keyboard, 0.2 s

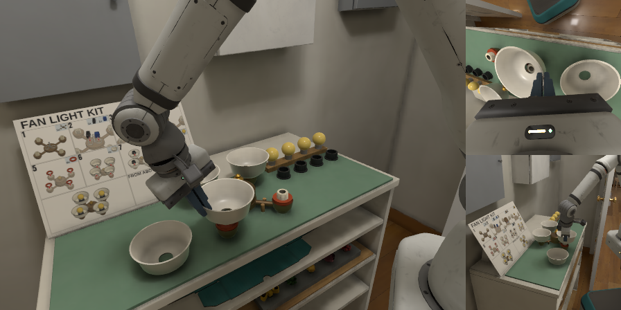R -82 317 432, 27 94 23, -71 35 -61, 3. Base. Camera 429, -3 43 90, 100 7 0

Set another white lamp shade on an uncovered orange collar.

> a1 f1 w1 x3
